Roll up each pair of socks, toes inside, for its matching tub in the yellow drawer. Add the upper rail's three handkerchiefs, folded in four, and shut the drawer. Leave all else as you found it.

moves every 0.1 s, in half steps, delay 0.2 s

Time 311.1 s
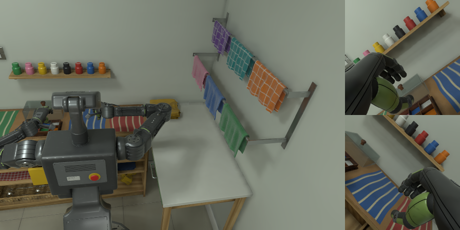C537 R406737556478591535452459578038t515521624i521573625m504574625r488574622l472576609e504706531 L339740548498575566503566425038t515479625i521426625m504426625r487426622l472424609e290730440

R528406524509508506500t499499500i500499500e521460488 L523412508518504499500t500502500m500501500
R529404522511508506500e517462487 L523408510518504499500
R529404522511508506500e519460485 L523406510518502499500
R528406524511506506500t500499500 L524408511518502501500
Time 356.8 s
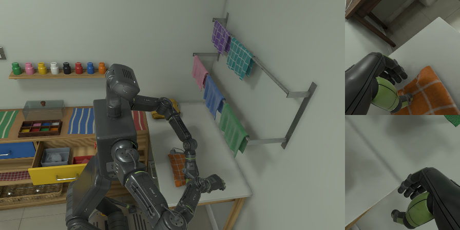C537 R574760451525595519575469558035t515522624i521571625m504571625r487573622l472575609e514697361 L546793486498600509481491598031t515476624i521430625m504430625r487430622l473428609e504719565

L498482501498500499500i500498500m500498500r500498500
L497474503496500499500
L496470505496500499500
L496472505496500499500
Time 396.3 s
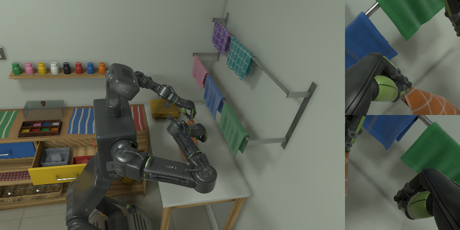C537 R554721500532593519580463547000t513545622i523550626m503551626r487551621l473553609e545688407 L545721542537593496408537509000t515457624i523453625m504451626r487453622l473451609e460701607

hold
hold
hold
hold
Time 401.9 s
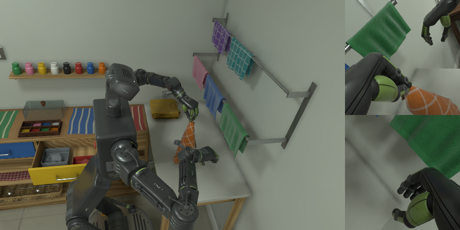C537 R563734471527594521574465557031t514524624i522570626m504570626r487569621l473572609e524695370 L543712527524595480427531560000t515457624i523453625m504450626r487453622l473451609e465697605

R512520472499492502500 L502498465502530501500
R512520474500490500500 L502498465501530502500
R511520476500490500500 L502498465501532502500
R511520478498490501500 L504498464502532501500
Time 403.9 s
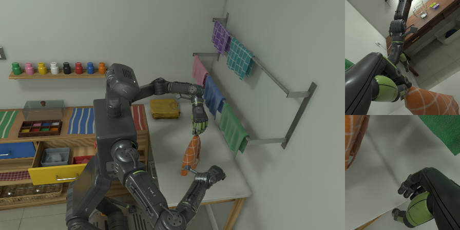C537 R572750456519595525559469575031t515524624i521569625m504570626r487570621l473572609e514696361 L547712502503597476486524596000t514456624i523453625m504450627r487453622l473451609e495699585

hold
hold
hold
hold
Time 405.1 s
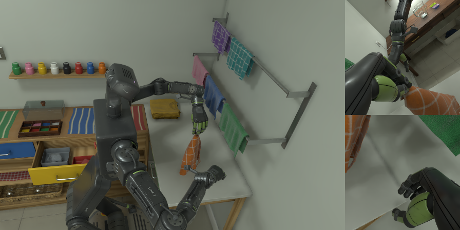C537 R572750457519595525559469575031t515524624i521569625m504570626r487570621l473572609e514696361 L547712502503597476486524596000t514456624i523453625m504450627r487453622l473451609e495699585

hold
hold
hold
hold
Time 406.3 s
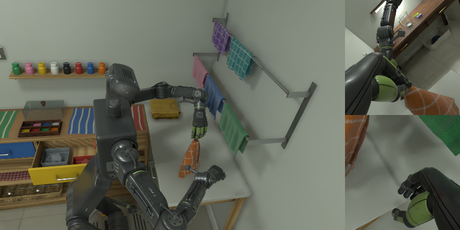C537 R572750457519595525559469575031t515524624i521569625m504570626r487570621l473572609e514696361 L546718499498597476508524597000t514456624i523453625m504449627r487453622l473451609e500703579

L481550522498506499500
L481546530498504499500e477524520
L479542536498504501500e474520524
Re504494501 L478540537498504501500
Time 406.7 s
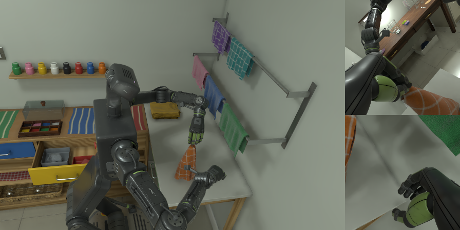C537 R572750457519595525559469575031t515524624i521569625m504570626r487570621l473572609e514696361 L543729500495597475520525595000t514456624i523453625m504449627r487453622l473451609e498710579

L480538540
L481536542498502499500
L481534544
L478536546498502501500
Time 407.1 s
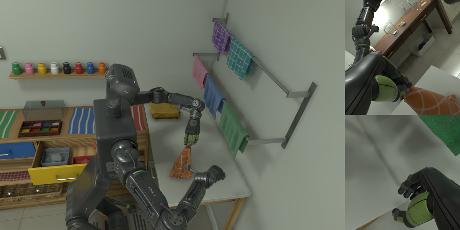C537 R572750457520595525559469575031t515524624i521569625m504570626r487570621l473572609e514695361 L539738508494596474522527594000t514456624i523453625m504449627r487453622l473451609e492715585

L478536546498502501500
L479534544
L479532544498500499500
L479534544e467506519
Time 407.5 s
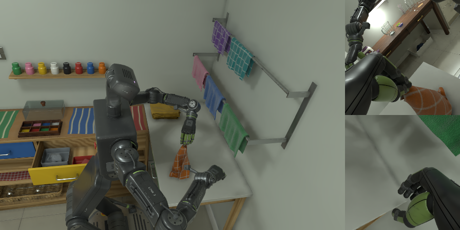C537 R572750457519595525559469575031t515524624i521569625m504570626r487570621l473572609e514695361 L535746518493596472523529593000t514456624i523453625m504449627r487453622l473451609e484719590

L479536544498502501500
L479536544
L477536543498500501500
L475534541496498499500
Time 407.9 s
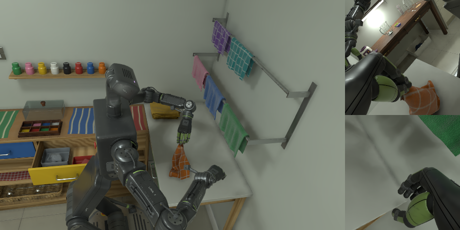C537 R572750457519595525559469575031t515524624i521569625m504570626r487570621l473572609e514695361 L531754527493595471523530592000t514456624i523453625m504449627r487453622l473451609e477721594

L475534541496498499500
L475534543498496501500
L475534543498496501500
L475534543498496501500
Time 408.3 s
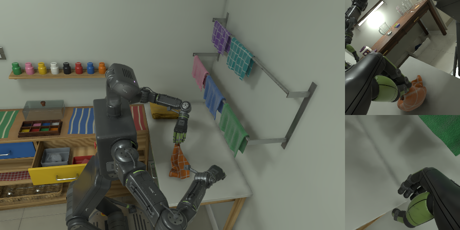C537 R572750457519595525559469575031t515524624i521569625m504570626r487570621l473572609e514695361 L527762536493594468523533592000t514456624i523453625m504449627r487453622l473451609e469724597

L475534543498494501500
L475534543498494501500e469498512
L475532543496494499500
L474532545496492499500
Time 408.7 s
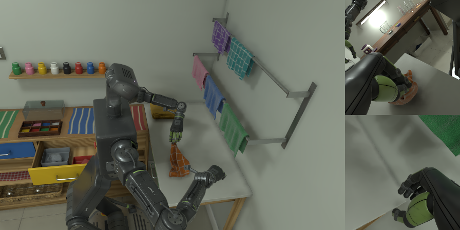C537 R572750457519595524559469575031t515524624i521569625m504570626r487570621l473572609e514695361 L522770545493594466519535592000t514456624i523453625m504449627r487453622l473451609e461725599

L472532544498490501500
L475530543498492501500
L475528541496492501500
L477524535496492501500
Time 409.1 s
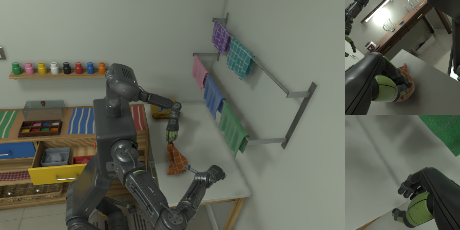C537 R572750457519595524559469575031t515524624i521569625m504570626r487570621l473572609e514695361 L516777554495593463513538592000t514456624i523453625m504449627r487453622l473451609e454725602

L481518528498494499500
L488512519500496500500
L493504508
hold
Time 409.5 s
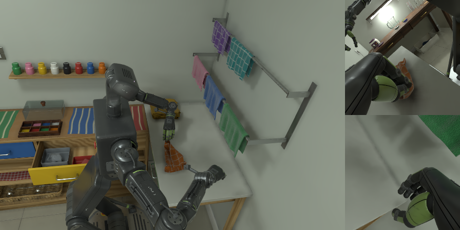C537 R572750457519595524559469575031t515524624i521569625m504570626r487570621l473572609e514695361 L512783562497591460508540591000t514456624i523453625m504449627r487453622l473451609e449726602

L498498499
hold
hold
hold
L499498498
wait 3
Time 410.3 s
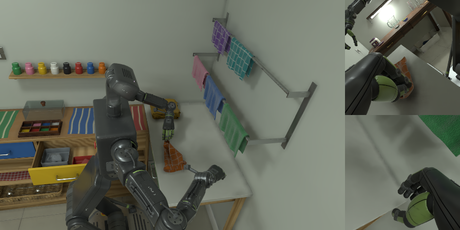C537 R572750457519595524559469575031t515524624i521569625m504570626r487570621l473572609e514695361 L511784563497592460507540591000t514456624i523453625m504449627r487453622l473451609e449726603

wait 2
R489504509499502502500
R480510519498506501500t500501500i500501500m500499499l500499500
R470518531495510503500i500499500
R465522542495512503500i500501501r500499500
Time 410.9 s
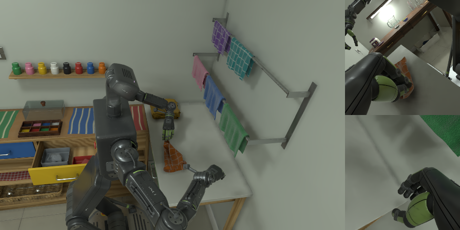C537 R571751458519595524560470574031t515524624i521569625m504570626r487570621l473572609e515695362 L511784563497592460507540591000t514456624i523453625m504449627r487453622l473451609e449726603

R462524545497514503500t501505499i500499500m500499500 L498498499
R462524545497514503500t500501500i500501500m500501500l500499500
R464524546496514505500t500504499i500497499m500499500
R463522547496514505500t500498500i500499500
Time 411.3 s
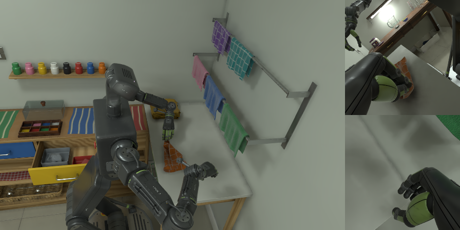C537 R564756467518596519567474569027t515527624i521569625m504568625r487569621l473571609e521700366 L511784563497592460507540591000t514456624i523453625m504449627r487453622l473451609e449726603

R463524547496514505500e544528557
R465524546497514503500i500502501m500501501r500499500e542528563
R465524548497514503500t500504500i500499500m501500500
R465524548496514505500t500499500i500499500
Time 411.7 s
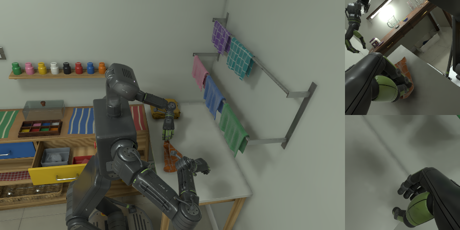C537 R556762477516598514575478562027t515526624i521568625m504568625r487569621l472570609e529706377 L511784563497592460507540591000t514456624i523453625m504449627r487453622l473451609e449726603

R467524549496512505500t500505499i500495499m500498499
R467524547496512505500t500499500i501500500m499500500l500499500
R469524547496514505500t500504500i500498500m500499500e522532580
R469524549496514505500t500497501i500501501m500501501e517532582
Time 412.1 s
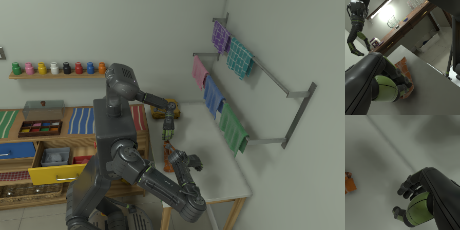C537 R549767488514599510582483555023t515529623i521566625m504567625r487568621l472570609e537714392 L511784563497592460507540591000t514456624i523453625m504449627r487453622l473451609e449726603

R469522549497512503500t500502500i500498500m500499500e512530581
R471522550499512504500t500498500i500501500m500499500r500499500
R471524550498514506500i500500499
R471522550498514506500i500501500
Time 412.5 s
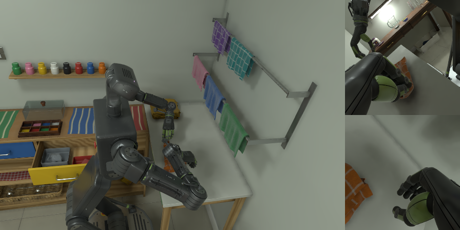C537 R542773499511599506588487547023t515529624i521566626m504567625r487568621l472570609e541721409 L511784564497592460507540591000t514456624i523453625m504449627r487453622l473451609e449726603

R471522550496512505500
R475520549497512503500e489522574
R476520545499512504500e486518567
R477518541499512504500e483518556
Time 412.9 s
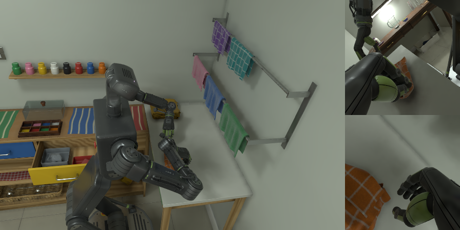C537 R536778510508600503592492538024t515527624i521567625m504566625r487567621l472570609e539729426 L511784563497592460507540591000t514456624i523453625m504449627r487453622l473451609e449726603

R482512532499508504500e485514544
R489506522501506502500e489508530
R495504509
hold
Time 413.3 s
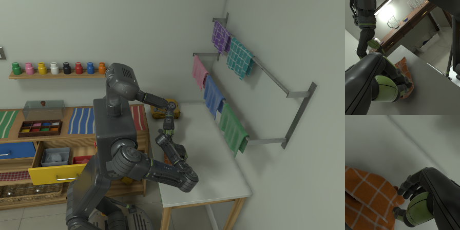C537 R532782519505600501595495531024t515527624i521567625m504566625r487567621l472570609e536733439 L511784564497592460507540591000t514456624i523453625m504449627r487453622l473451609e449725603

R499498498
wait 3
R499498496
hold
R501498496
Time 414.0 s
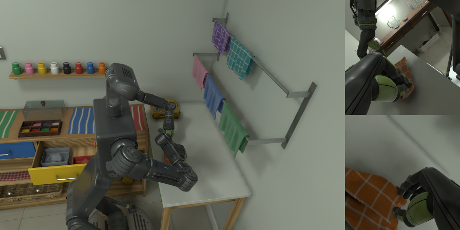C537 R532783520505600502595495530024t515527624i521567625m504566625r487567621l472570609e535733440 L511784563497592460507540591000t514456624i523453625m504449627r487453622l473451609e449726603

hold
hold
hold
R497514497500502500500
R497530497
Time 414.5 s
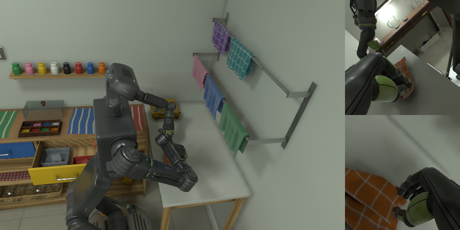C537 R532783519505600502595495530024t515527624i521567625m504566625r487567621l472570609e535733440 L511784563497592460507540591000t514456624i523453625m504449627r487453622l473451609e449726603

R496536499498502499500
R498534499500504500500
R496536499499504502500
R497534497499504502500
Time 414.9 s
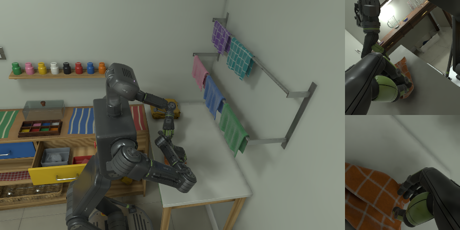C537 R532788519505600501596495529024t515527624i521567625m504566625r487567621l472570609e534736440 L511784563497592460507540591000t514456624i523453625m504449627r487453622l473451609e449726603

R497520497
R499504498
hold
hold
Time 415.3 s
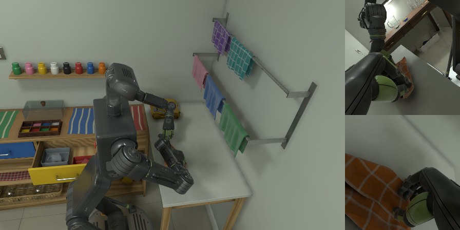C537 R531795519504600501597496526024t515527624i521567625m504566625r487567621l472570609e531739440 L511784563497592460507540591000t514456624i523453625m504449627r487453622l473451609e449726603

hold
R499500498
hold
R499500498
R499500498
hold
R499500498
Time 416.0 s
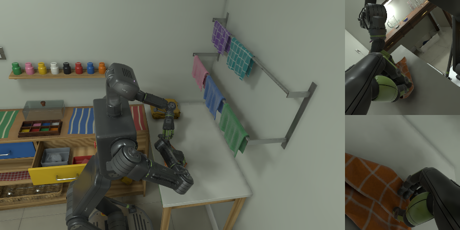C537 R531795519504600501597496526024t515527624i521567625m504566625r487567621l472570609e531739440 L511784563497592460507540591000t514456624i523453625m504449627r487453622l473451609e449726603

R501500498
hold
hold
R499500498
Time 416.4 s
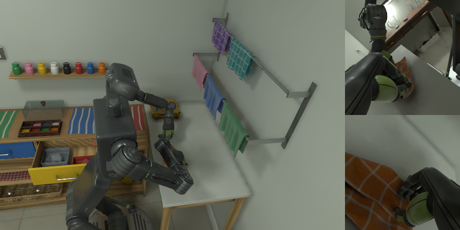C537 R531796519504600501596496526024t515527624i521567625m504566625r487567621l472570609e531739440 L511784563497592460507540591000t514456624i523453625m504449627r487453622l473451609e449726603

hold
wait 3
Rt500503500i500495500m500496500r500496500l500495500
hold
Rt500503500i500495500m500496500r500495500l500495500
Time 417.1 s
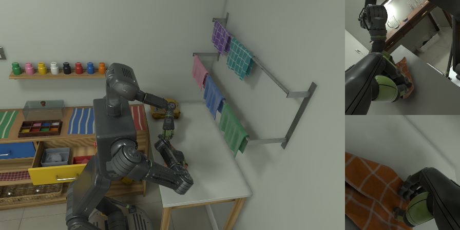C537 R531796519504600501597496526024t515527624i521567625m504566625r487567621l472570609e531739440 L511784563497592460507540591000t514456624i523453625m504449627r487453622l473451609e449726603

R499500498t500503500i500495500m500495500r500495500l500495500
Rt500503500i500495500r500495500l500495500
Rt500503500i500494500m500495500r500495500l500495500
Rt500504500i500494500m500495500r500495500l500495500
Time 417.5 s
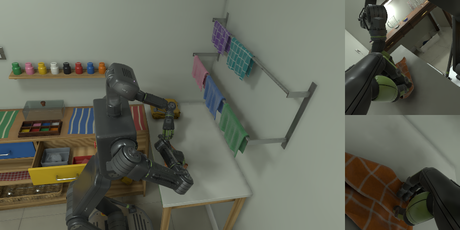C537 R531796519504600501597496526016t515530624i521561626m504561625r487561621l472563609e531740440 L511784563497592460507540591000t514456624i523453625m504449627r487453622l473451609e449726603

Rt500504500i500494500m500495500r500495500l500495500
Rt500504500i500494499m500495500r500495500l500495500
R499500498t500504500i500493499m500495500r500495500l501495500
Rt500504500i500494499m500495500r500495500l501495500
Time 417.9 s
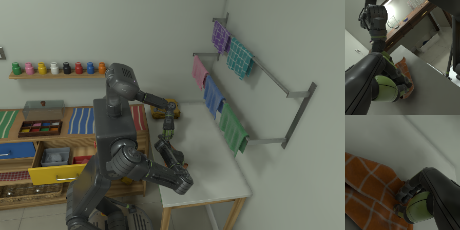C537 R531796519504600501597496526006t515534624i521554626m504555625r487555622l472557609e531740440 L511784563497592460507540591000t514456624i523453625m504449627r487453622l473451609e449726603

Rt500505500m500495500r500495500l500495500
R498500499t500506500m500495500l500497500
Rt500504499m500499499
R499500498t501513496i499493497m500497498
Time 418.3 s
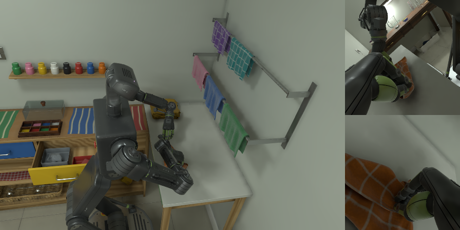C537 R531796519504600501597496526000t515536625i521549625m504550626r487548622l472550609e531740440 L511784563497592460507540591000t514456624i523453625m504449627r487453622l473451609e449726603

Rt502521492i498490496m501494497
Rt503526490i498488495m501493497
hold
Ri500489495
